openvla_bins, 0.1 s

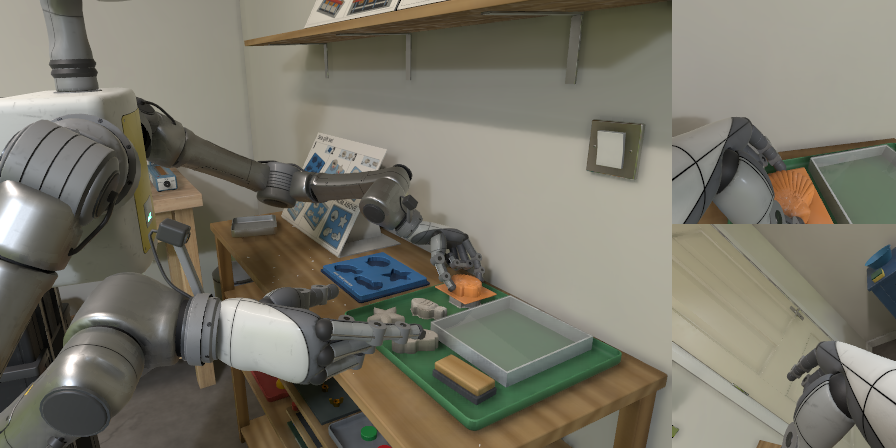R 31 85 503, 76 -10 64, 64 27 -72, 74, tips 9 -10 133, 17 112 134, 7 47 80, -11 43 72. L 263 112 1000, 33 89 -31, -89 18 -43, 36, tips 13 -14 134, 16 -85 136, 7 -48 71, -11 -44 63. Base. Camera 480, -4 -95 -31

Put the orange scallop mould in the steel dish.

128 128 128 128 128 128 182 128 128 128 128 128 128 128 128 128 128 128 128 124 121 128 128 126 127 50 128 128 128 128 128 128 128 128 127 128 128 127 128 128 128
